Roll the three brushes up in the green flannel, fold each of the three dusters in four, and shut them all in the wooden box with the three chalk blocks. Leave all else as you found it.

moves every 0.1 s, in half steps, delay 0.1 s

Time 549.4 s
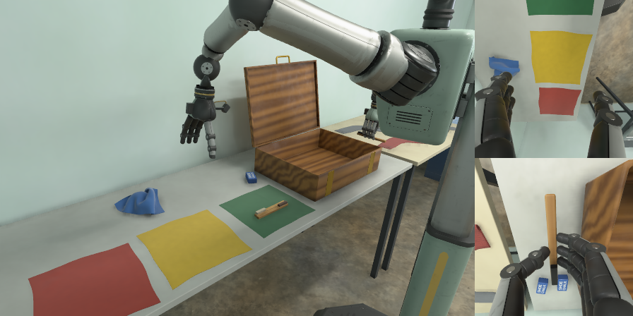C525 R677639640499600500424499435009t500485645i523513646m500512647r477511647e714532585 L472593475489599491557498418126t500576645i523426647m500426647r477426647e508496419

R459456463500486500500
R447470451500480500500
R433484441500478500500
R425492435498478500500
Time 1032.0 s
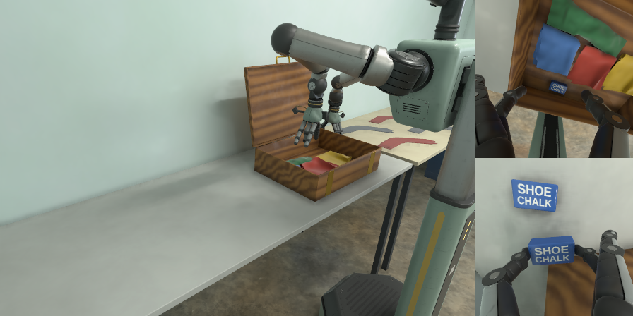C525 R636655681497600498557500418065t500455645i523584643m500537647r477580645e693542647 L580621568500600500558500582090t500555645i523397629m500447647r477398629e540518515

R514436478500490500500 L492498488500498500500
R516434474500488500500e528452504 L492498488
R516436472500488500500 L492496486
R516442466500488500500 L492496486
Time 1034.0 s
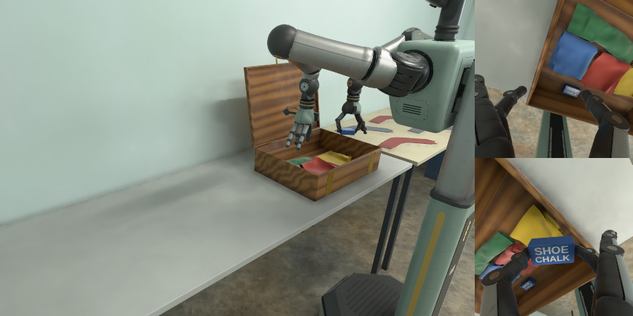C525 R643631630500600496600500499065t500455645i523584643m500537647r477580645e706522647 L569620558499600500555500583090t500555645i523397629m500447647r477398629e536519500

R497500438500468500500 L492496488
R491502438500470500500 L490498488
R487504438500474500500 L490498488e500496490
R481506440500478500500 L492498490500498500500
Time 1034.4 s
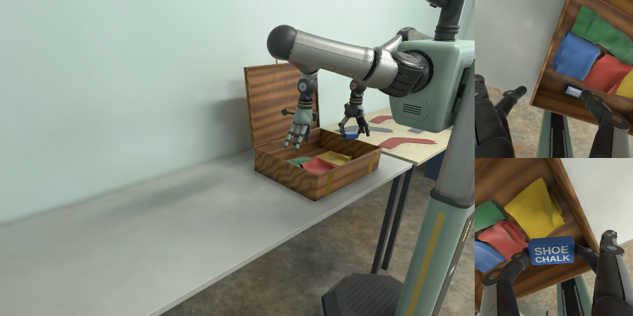C525 R641632615501600497596500526065t500455645i523584643m500537647r477580645e696522646 L567620555500600500554500584090t500555645i523397629m500447647r477398629e535519496

R475508440500480500500 L494496490
R471510438498482500500e432506483 L492498488
R469510440498482500500 L492498488
R471512440500480500500 L492496488
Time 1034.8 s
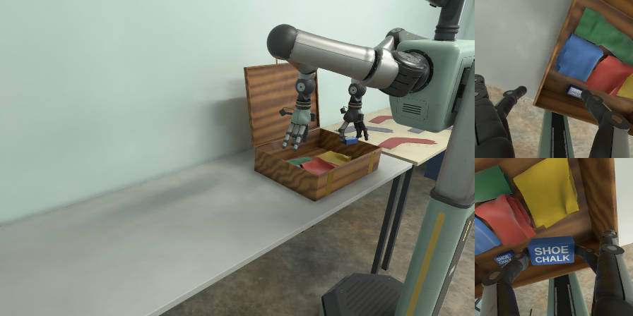C525 R636634604501600497592500539065t500455645i523584643m500537647r477580645e685523644 L565619553500600500553500585090t500555645i523397629m500447647r477398629e535519494

R471512440500480502500 L492496488500498500500
R471510442500482502500 L492496490
R471510442500482500500 L494498490
R473514444500480500500 L494498490
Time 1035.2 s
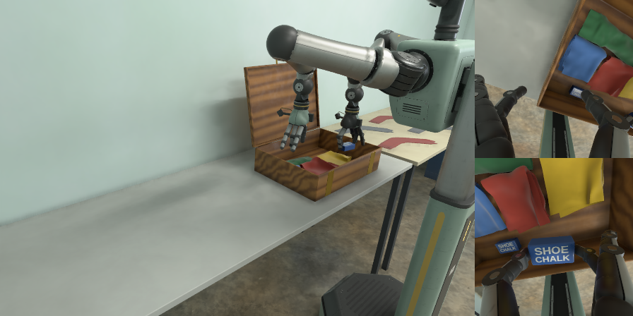C525 R628637590502600497585500553065t500455645i523584643m500537647r477580645e668526637 L562619551500600500553500585090t500555645i523397629m500447647r477398629e534519490

R475518450500482502500 L492496490
R481522460500486502500 L492496490500498500500
R488528468500490500500 L494496490
R494536482e474526482 L494496490
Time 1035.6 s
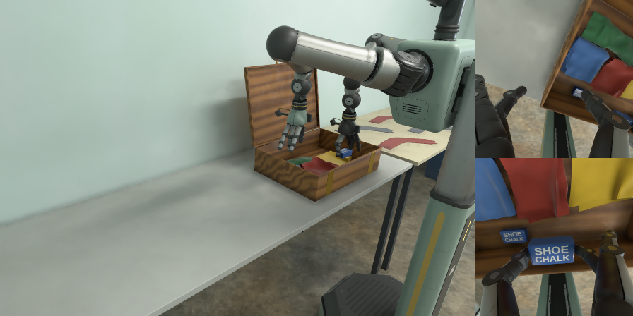C525 R623642580502600497578500563065t500455645i523584643m500537647r477580645e658531631 L560619549500600500552500585090t500555645i523397629m500447647r477398629e534520486

R496542490e482530488 L494496490
R500544496e488532492 L494498490500498502500
R502546498 L494496490
R504548498 L494496490
